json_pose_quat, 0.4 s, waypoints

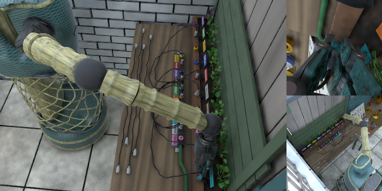R 867 -713 141, -3 -44 -90, 100 -3 -1, 13. Base. Camera 649 -1117 1246, -3 57 -82, 100 6 0
{"arm": {"position": [0.867, -0.713, 0.141], "rotation": [0.152, 0.698, 0.679, -0.166], "gripper": 0.013}, "base": [0.000, 0.000, 0.000]}

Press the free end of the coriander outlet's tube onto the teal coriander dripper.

{"arm": {"position": [0.867, -0.714, 0.119], "rotation": [0.142, 0.699, 0.685, -0.149], "gripper": 0.000}}
